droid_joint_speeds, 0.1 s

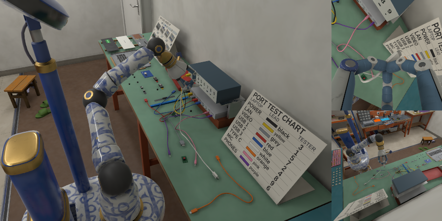R joints -96 73 -118 86 67 81 68, 487 342 1109, 60 -8 -80, 29 -91 31, 0, tips 0 -7 134, 4 4 132, -9 6 134. Torso joints 473. Base. Camera 28 -630 1722, 27 78 -57, 94 -34 -3

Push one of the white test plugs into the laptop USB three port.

[0.19, 0.07, 0.36, -0.33, 0.20, -0.17, 0.03, 0.87, 0.000, 0.000, 0.000, 0.000, 0.000, 0.000, 0.000, 0.000, 0.000, 0.001, 0.000, 0.000, 0.00]
